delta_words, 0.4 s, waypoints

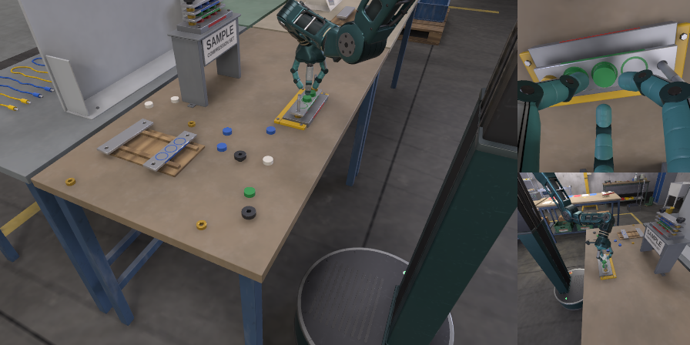R 151 554 1077, 0 100 1, -92 0 -40, 36, tips 0 -27 152, 23 13 153, -23 13 153. Base. Camera 1442, -1 65 76, 100 2 0

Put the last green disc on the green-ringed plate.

R left 30 up 36 near 36 ccw 6 open 1t500500500i500500500m499500499 B500500500
